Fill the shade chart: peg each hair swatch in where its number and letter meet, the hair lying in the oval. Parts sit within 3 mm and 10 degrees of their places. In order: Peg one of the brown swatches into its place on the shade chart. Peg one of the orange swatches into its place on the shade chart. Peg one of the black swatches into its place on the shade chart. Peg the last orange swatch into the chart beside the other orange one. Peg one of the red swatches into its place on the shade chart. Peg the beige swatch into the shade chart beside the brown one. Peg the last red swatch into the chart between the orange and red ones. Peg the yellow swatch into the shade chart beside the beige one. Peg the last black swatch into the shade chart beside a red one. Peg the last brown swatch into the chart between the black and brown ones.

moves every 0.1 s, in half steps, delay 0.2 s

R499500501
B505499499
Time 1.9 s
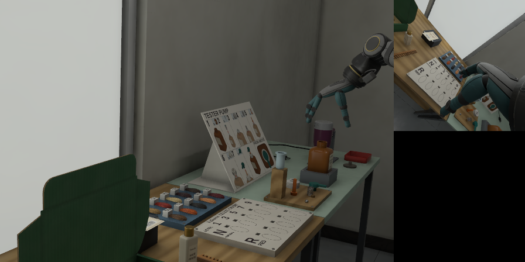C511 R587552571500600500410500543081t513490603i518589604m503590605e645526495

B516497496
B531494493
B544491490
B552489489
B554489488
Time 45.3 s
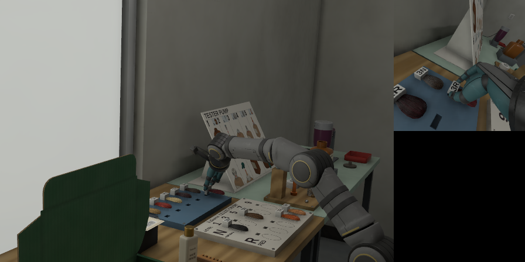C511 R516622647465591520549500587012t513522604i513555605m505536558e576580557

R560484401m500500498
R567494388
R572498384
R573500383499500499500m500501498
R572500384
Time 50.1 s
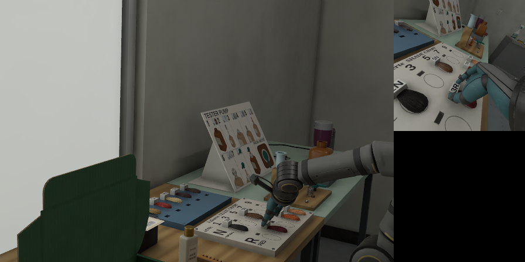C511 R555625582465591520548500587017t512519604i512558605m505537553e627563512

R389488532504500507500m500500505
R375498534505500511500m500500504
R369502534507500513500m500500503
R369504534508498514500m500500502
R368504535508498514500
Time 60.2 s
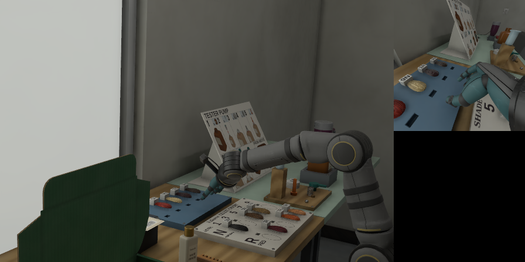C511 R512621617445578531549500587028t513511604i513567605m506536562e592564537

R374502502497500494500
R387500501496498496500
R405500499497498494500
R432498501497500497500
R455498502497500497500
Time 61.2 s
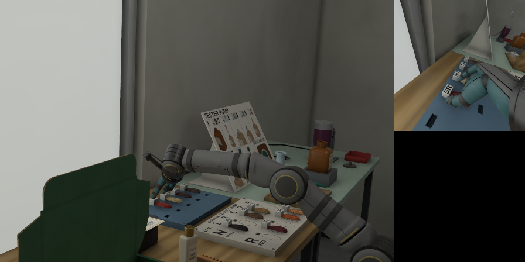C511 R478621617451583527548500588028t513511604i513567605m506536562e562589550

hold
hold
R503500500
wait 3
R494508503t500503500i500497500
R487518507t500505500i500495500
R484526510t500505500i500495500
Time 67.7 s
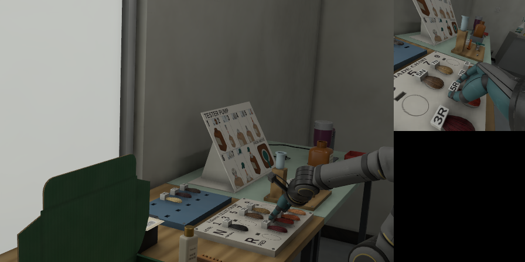C511 R562626594451583527548500588012t514521605i513555605m506537553e628565506

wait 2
Rt500508498i501492498
R499500501t500502500i500498500
R499498501t500499500i500501500
R499496501t500499500i500501500
R497488503t500498500i500502500
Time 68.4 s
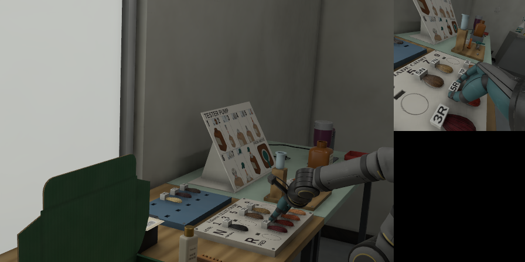C511 R562627594451583527548500588014t514521605i512556606m506537553e628564506

R494476506t500498500i500502500
R477468514t500494500i500506500m500500502
R454464522t499492500i500509500m500500505
R424474537501500501500m500498506
R399486547m500499506
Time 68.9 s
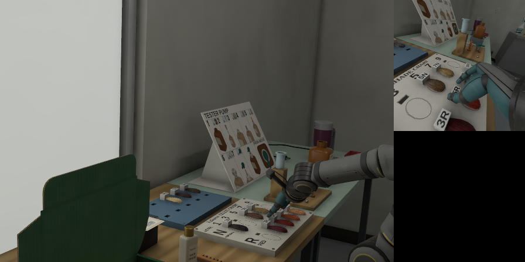C511 R560623595451583527548500588020t513516605i512561606m506537554e628564506

R384496556501500504500m500500505
R379502558503500506500
R379502558
R377504557503500506500
R377502557503498506500
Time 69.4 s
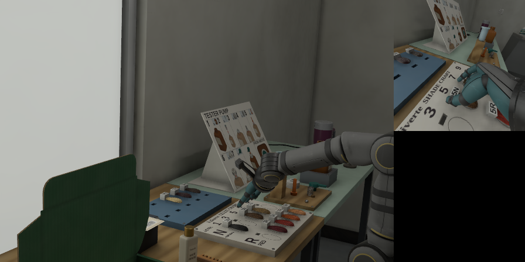C511 R538620606450582528549500587028t513511605i512567606m506537561e612560521

R379502558504500507500
R379502558504500507500
R379504558506500506500
R379504558506500506500
R381502556
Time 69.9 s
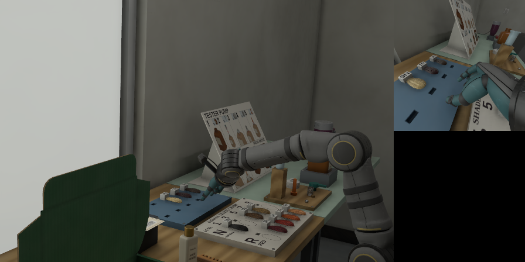C511 R512621618447580529549500587028t513511605i512567606m506537562e593564539

R396502550504498507500
R413500542
R436500531503498506500
R456498520
R477498511503500503500
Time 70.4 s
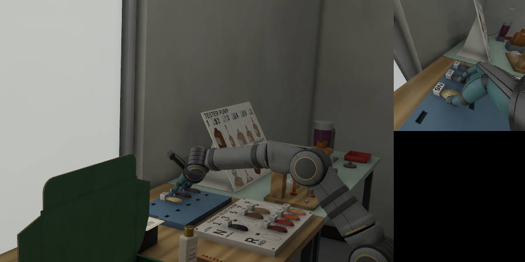C511 R490622628445577531548500588028t513511605i512567606m506537562e574578551

hold
hold
hold
hold
hold
hold
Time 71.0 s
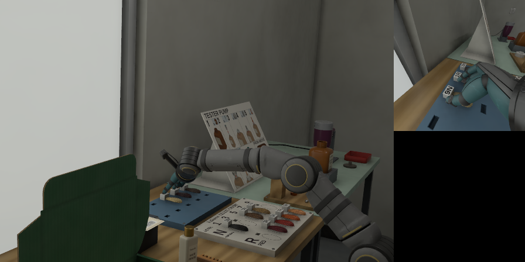C511 R486621630444576532548499588028t513511605i512567606m506537562e570583554

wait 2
R496508504t500506500i500494500
R490518507
R484526510i500494500
R483528508t500506499i500493499
R487520507t500505500i500493500
R491514505t500505500i500494500
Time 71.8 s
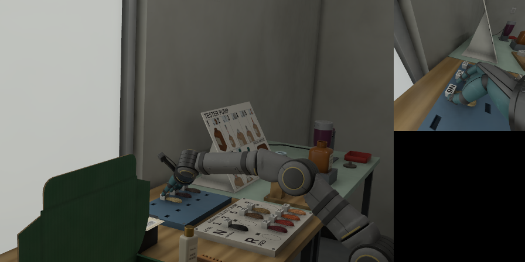C511 R484624631444576532548499588020t513516605i512561606m506537562e568585554

Rt500504500i501495500m499500501
Rt500503499i501496499
Rt500507498i501493498m500500499
Rt500511497i501489496m500500497
hold
Rt501512497i502489497m500500497
R500488500m500500497
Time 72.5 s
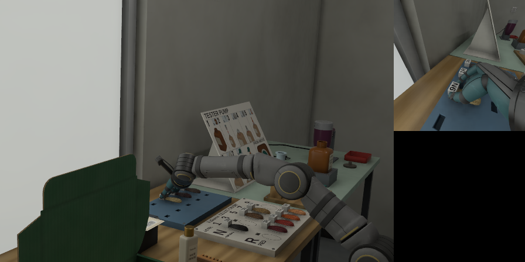C511 R482627632443576532548499588012t513521604i513554605m505537560e566588555

R501474501
R508454500
R523444500m500500497
R554450498
R584464497
R612480495m500500498
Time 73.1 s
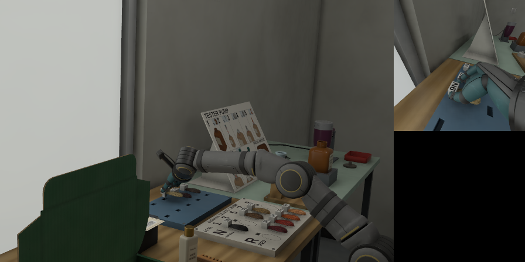C511 R483621632443576532548499588012t513521604i513555605m505537557e568587555

R626492496
R634498496
R633500494
R633502494
R633502494
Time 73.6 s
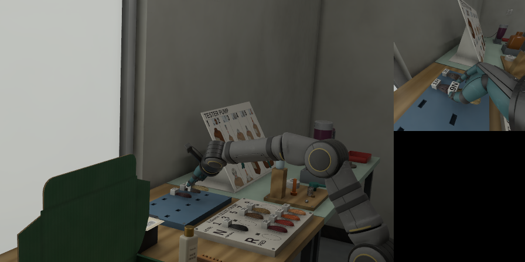C511 R505616631443576532548499588012t513521604i513555605m505537553e585570547

R634502496
R634500496
R629502496
R623504495
R602516496
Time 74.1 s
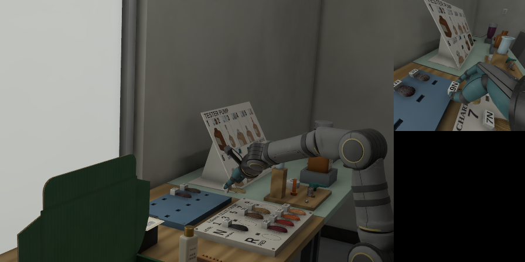C511 R534616630443576532548499588012t513521604i513555605m505537553e601561535

R578528497
R545534498
R523532500
R506520500
hold
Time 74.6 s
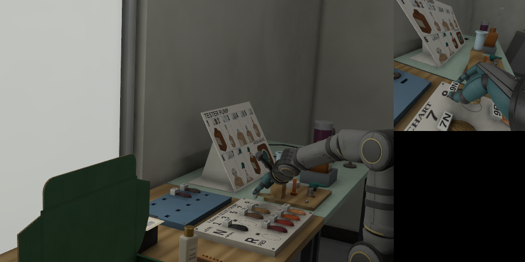C511 R555620629443576532548499588012t513521604i513555605m505537553e609560527

hold
hold
Rt502511498m500501499
hold
hold
hold
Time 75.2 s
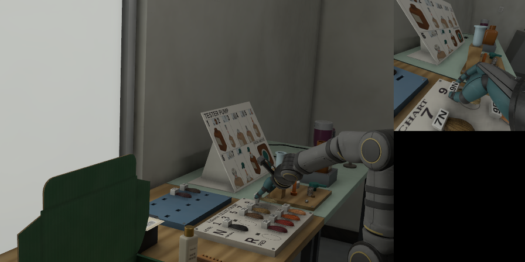C511 R556622629443576532548499588012t513521604i513555605m505537553e609560528

hold
R501504501
R504506502
R504510502
R501510501
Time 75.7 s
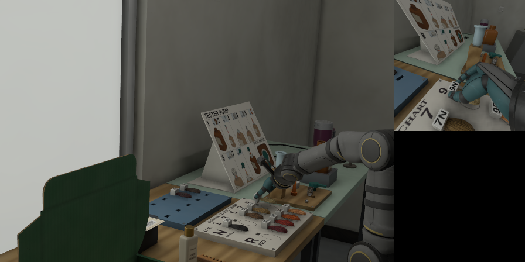C511 R556623629443576532548499588013t514521605i513555605m505538552e609560528

R499512501
R499512501
R500512500
R500512500
R499512501
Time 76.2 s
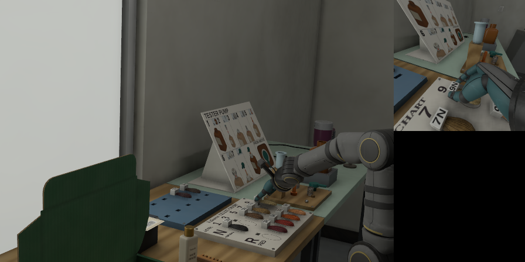C511 R556625629443576532548499588013t514521605i513555605m505538552e608560529

R499512501
hold
hold
hold
hold
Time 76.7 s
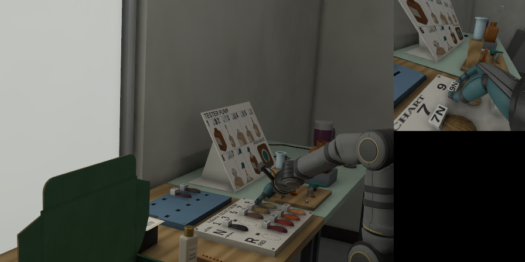C511 R556627629443576532548499588013t514521605i513555605m505538552e608560529

Rt500506499i500494499
R499500501t499500500i500499500
R500498503t500499500i500501500
R499496501t500498500i500502500
R499486501t500498500i500502500
R494474503t500498500i500503500
R473466507t500493500i500509500m500499504
R447466512t499493500i500509500m500498506
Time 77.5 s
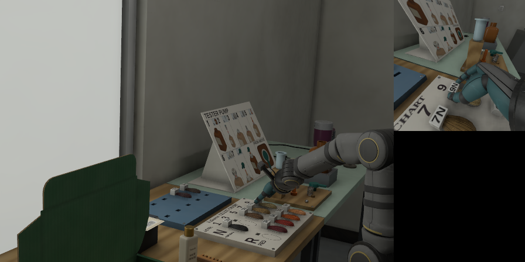C511 R556626629443576532548499588017t514518605i513557606m505538552e608560529

R412474521499500499500m500499507
R386486526m500500505
R369496528497500497500m500500504
R365502530497500497500
R364502531499500496500m500500502e426542579
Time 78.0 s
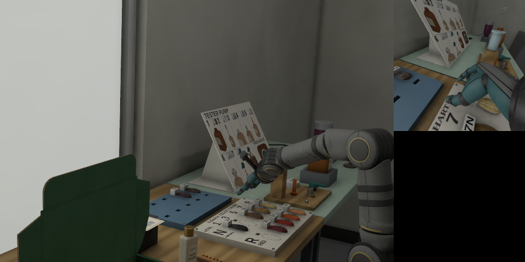C511 R541620633444577531548500588028t513511605i513566606m505536560e603561534

R364504531499500496500
R364502531
R368502530499500499500
R381500526500500497500
R399500522499500496500
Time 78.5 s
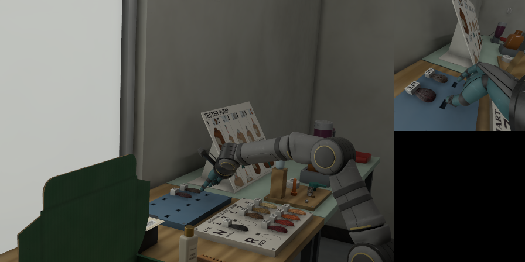C511 R512621639447579530548500588028t513511605i513567606m505536562e587570551

R425498517
R450498512
R474498508
hold
R499498501500500500500
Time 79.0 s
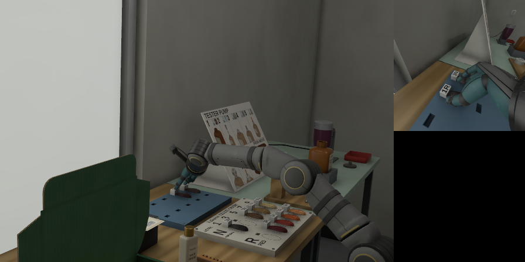C511 R494621643449581529548500587028t513511605i513567606m505536562e571587560

hold
hold
hold
R493508504t500505500i500495500
R486518508
R483526511t500505500i500494500
